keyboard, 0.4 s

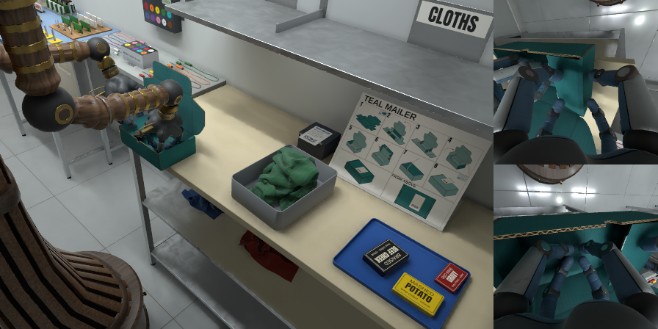R -286 847 1195, -24 93 29, -1 -30 95, 19, tips 0 -19 178, 20 0 179, 0 20 179, -20 0 179. L -388 794 1283, 41 90 -18, -91 41 -3, 76, tips 0 47 179, 47 -1 179, 0 -48 179, -48 0 179. Base. Camera 1733, 2 61 79, 100 -4 0

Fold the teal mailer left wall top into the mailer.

R> z13 L> d6 f24 s5 i10 q3 j11 index 1 -1 0
